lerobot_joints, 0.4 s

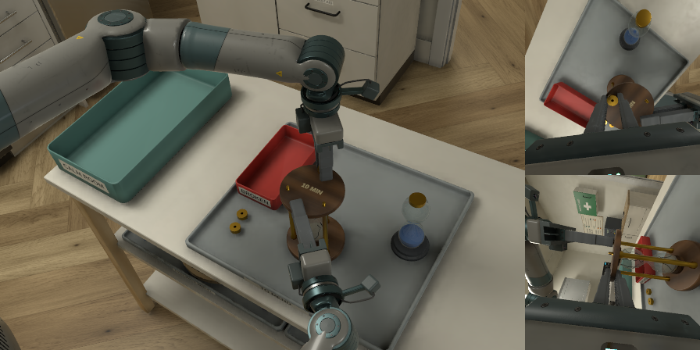R joints 16 1 -28 85 -91 41 13, 611 166 184, 36 93 0, 0 0 -100, 10. L joints 78 30 -86 78 -100 86 -156, 703 205 204, 0 0 -100, -40 -92 0, 25. Torso joints 858. Base. Camera 309 -376 1015, 27 60 -76, 84 -52 -11
{"right_j1.pos": 15.7, "right_j2.pos": 0.9, "right_j3.pos": -28.0, "right_j4.pos": 84.9, "right_j5.pos": -91.3, "right_j6.pos": 41.2, "right_j7.pos": 12.7, "right_grip.pos": 8, "left_j1.pos": 77.8, "left_j2.pos": 30.4, "left_j3.pos": -85.6, "left_j4.pos": 77.9, "left_j5.pos": -100.2, "left_j6.pos": 86.1, "left_j7.pos": -156.0, "left_grip.pos": 19, "t1.pos": 858.2, "forward.pos": 0.0, "left.pos": 0.0, "turn_left.pos": 0.0}

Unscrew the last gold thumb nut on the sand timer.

{"right_j1.pos": 15.6, "right_j2.pos": 0.9, "right_j3.pos": -28.0, "right_j4.pos": 84.9, "right_j5.pos": -91.3, "right_j6.pos": 41.2, "right_j7.pos": 12.6, "right_grip.pos": 0, "left_j1.pos": 76.3, "left_j2.pos": 30.3, "left_j3.pos": -82.9, "left_j4.pos": 77.6, "left_j5.pos": -101.6, "left_j6.pos": 87.6, "left_j7.pos": -109.2, "left_grip.pos": 13, "t1.pos": 858.0, "forward.pos": -0.1, "left.pos": 0.0, "turn_left.pos": 0.0}
